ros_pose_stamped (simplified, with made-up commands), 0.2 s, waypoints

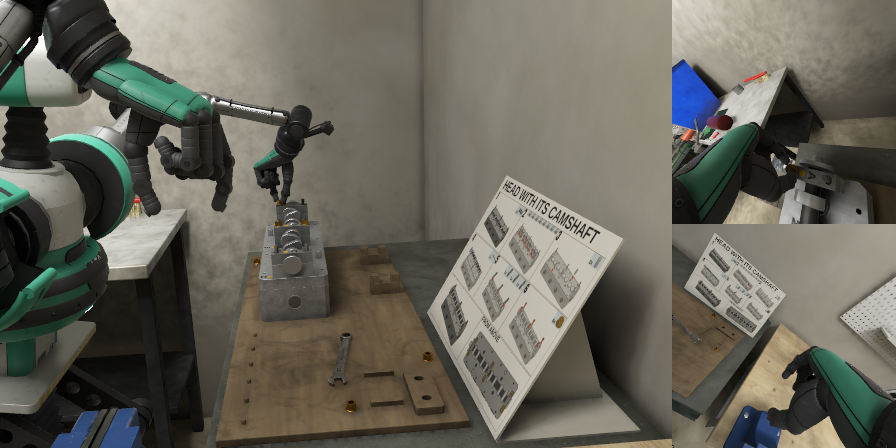R 348 -347 1215, 0 0 -100, 100 1 0, 30, tips 15 16 125, 15 78 126, 6 44 74, -10 40 66, -22 39 59. L 399 564 1014, -3 4 -100, 64 -77 -5, 6, tips 16 -31 124, 16 -59 125, 6 -45 63, -10 -42 56, -22 -42 51. Base. Camera 461 -944 1341, 5 97 -26, 100 -6 -5
right_pose: {position: {x: 0.3480, y: -0.3471, z: 1.2151}, orientation: {x: 0.704, y: 0.710, z: -0.001, w: 0.001}}
right_gripper: {position: 0.0302}
right_thumb: {thumb_x: 0.0147, thumb_y: 0.0155, thumb_z: 0.1246}
right_index: {index_x: 0.0150, index_y: 0.0778, index_z: 0.1257}
right_middle: {middle_x: 0.0062, middle_y: 0.0437, middle_z: 0.0739}
right_ring: {ring_x: -0.0098, ring_y: 0.0402, ring_z: 0.0658}
right_little: {little_x: -0.0215, little_y: 0.0392, little_z: 0.0595}
left_pose: {position: {x: 0.3995, y: 0.5640, z: 1.0144}, orientation: {x: -0.941, y: -0.338, z: 0.008, w: 0.025}}
left_gripper: {position: 0.0057}
left_thumb: {thumb_x: 0.0160, thumb_y: -0.0314, thumb_z: 0.1240}
left_index: {index_x: 0.0158, index_y: -0.0592, index_z: 0.1247}
left_middle: {middle_x: 0.0063, middle_y: -0.0449, middle_z: 0.0626}
left_ring: {ring_x: -0.0103, ring_y: -0.0424, ring_z: 0.0563}
left_little: {little_x: -0.0221, little_y: -0.0423, little_z: 0.0508}
base: {forward: 0.0000, left: 0.0000, turn_left: 0.000}

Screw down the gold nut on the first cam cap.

right_pose: {position: {x: 0.3480, y: -0.3467, z: 1.2157}, orientation: {x: 0.706, y: 0.708, z: 0.000, w: 0.003}}
right_gripper: {position: 0.0304}
right_thumb: {thumb_x: 0.0147, thumb_y: 0.0156, thumb_z: 0.1246}
right_middle: {middle_x: 0.0061, middle_y: 0.0440, middle_z: 0.0741}
right_ring: {ring_x: -0.0098, ring_y: 0.0402, ring_z: 0.0660}
right_little: {little_x: -0.0214, little_y: 0.0393, little_z: 0.0595}
left_pose: {position: {x: 0.4003, y: 0.5629, z: 1.0105}, orientation: {x: -0.949, y: -0.315, z: 0.009, w: 0.022}}
left_gripper: {position: 0.0000}
left_thumb: {thumb_x: 0.0152, thumb_y: -0.0369, thumb_z: 0.1231}
left_index: {index_x: 0.0161, index_y: -0.0536, index_z: 0.1240}
left_middle: {middle_x: 0.0062, middle_y: -0.0432, middle_z: 0.0741}
left_ring: {ring_x: -0.0103, ring_y: -0.0397, ring_z: 0.0659}
left_little: {little_x: -0.0212, little_y: -0.0386, little_z: 0.0594}
base: {forward: -0.0001, left: -0.0003, turn_left: 0.000}
